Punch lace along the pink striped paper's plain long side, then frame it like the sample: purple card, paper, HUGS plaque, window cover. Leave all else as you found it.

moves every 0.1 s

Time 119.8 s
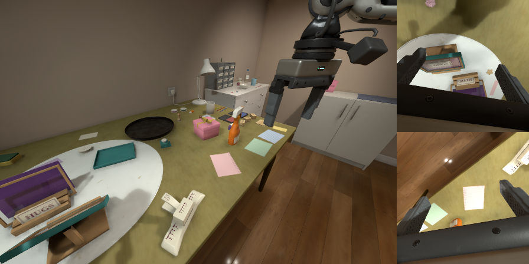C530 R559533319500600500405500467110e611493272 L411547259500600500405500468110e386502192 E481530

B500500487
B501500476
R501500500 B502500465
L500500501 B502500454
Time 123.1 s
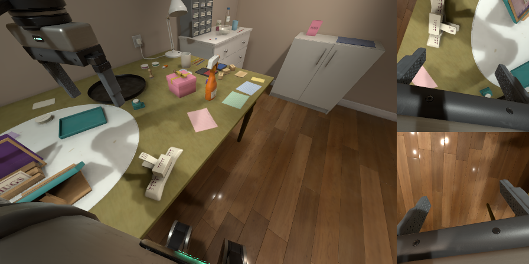C548 R606526269500600500406500533110e618486199 L452539313500600500406500533110e391494275 E519548

hold
hold
hold
hold
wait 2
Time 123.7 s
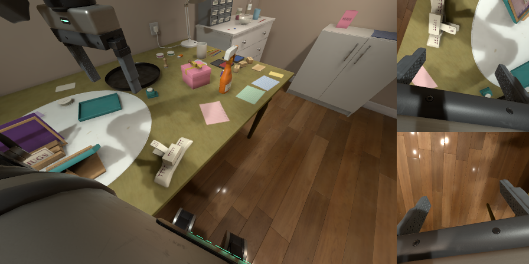C550 R608525263500600500408500539110e616485192 L458539317500600500408500539110e394493283 E523550

R498503500500502504500 L503501500499498497500
R496506500501505508500 L508503501497495493500
R494511499501508515500 L515505501494491487500
R491515498502512522500 L522507501491487482500
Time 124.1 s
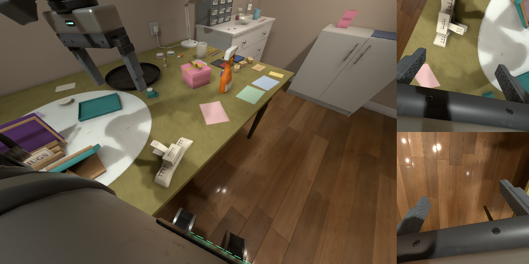C550 R606528262488599502412488545110e618489191 L461540317511599495406512532110e393497284 E523550

R488519499501515526500 L526508503489484478500
R485519499500517528500 L528508504488483476500
R482518500497518528500 L527507506487481476500
R480517501495519527460 L526507508486480477500
